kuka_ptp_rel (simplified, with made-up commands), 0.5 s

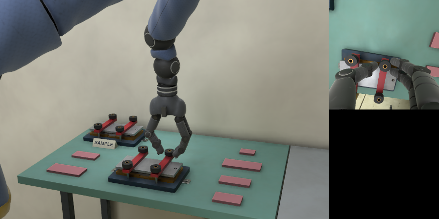R joints 117 12 -134 109 -47 14 -123, 702 -16 873, 0 0 -100, 56 -83 0, 31, tips 0 -28 176, 15 26 178, -15 26 178. Torso joints 668. Base. Camera -56 -875 1376, 62 72 -31, 75 -66 -2

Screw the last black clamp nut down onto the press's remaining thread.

PTP_REL {A1 2.15, A2 -1.86, A3 -3.43, A4 0.50, A5 4.16, A6 0.84, A7 -31.87}
GRIP(31.4)
